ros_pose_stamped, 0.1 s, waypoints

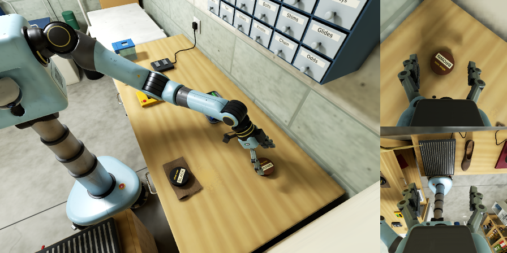R 627 -94 1259, -2 0 -100, 0 -100 0, 104. L 593 741 941, 51 38 -77, 60 -80 1, 101. Camera 810 357 1568, -59 26 -76, 43 90 -3
right_pose: {position: {x: 0.6275, y: -0.0945, z: 1.2591}, orientation: {x: -1.000, y: -0.001, z: 0.009, w: 0.001}}
right_gripper: {position: 0.1040}
left_pose: {position: {x: 0.5932, y: 0.7414, z: 0.9409}, orientation: {x: -0.891, y: -0.302, z: -0.323, w: 0.104}}
left_gripper: {position: 0.1008}

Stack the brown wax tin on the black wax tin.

right_pose: {position: {x: 0.6278, y: -0.0948, z: 1.2586}, orientation: {x: -1.000, y: -0.001, z: 0.010, w: 0.001}}
left_pose: {position: {x: 0.5971, y: 0.7461, z: 0.9257}, orientation: {x: -0.902, y: -0.267, z: -0.325, w: 0.097}}
left_gripper: {position: 0.1009}
